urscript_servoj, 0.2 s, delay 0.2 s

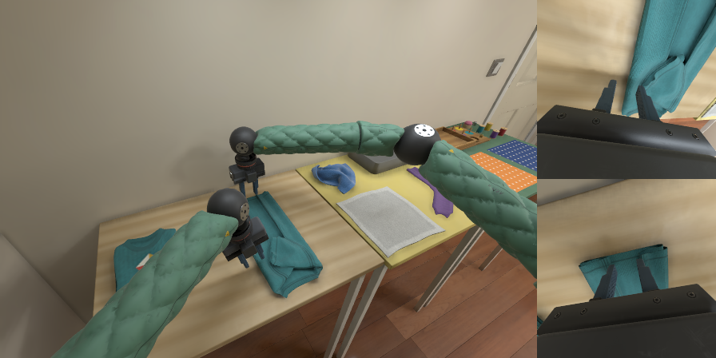R joints 105 19 -104 68 -76 89 -118, 954 -52 885, -1 -5 -100, -25 -97 5, 35. L joints 106 44 -99 109 -69 78 -132, 722 111 891, -6 -24 -97, -25 -94 25, 36. Torso joints 448. Base. Camera 384 352 1464, 61 -52 -60, -65 -76 1
servoj([1.8263, 0.3315, -1.8166, 1.1920, -1.3200, 1.5489, -2.0603]) # right
rq_move(173) # right
servoj([1.8522, 0.7664, -1.7289, 1.8998, -1.2117, 1.3532, -2.3079]) # left
rq_move(173) # left
set_torso([0.448])
set_base([0.000, 0.000, 0.0000])

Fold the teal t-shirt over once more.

servoj([1.8262, 0.3501, -1.7917, 1.1999, -1.3045, 1.5295, -2.0646]) # right
servoj([1.8585, 0.7710, -1.7201, 1.8829, -1.2002, 1.3728, -2.3245]) # left
set_base([0.000, 0.000, 0.0002])
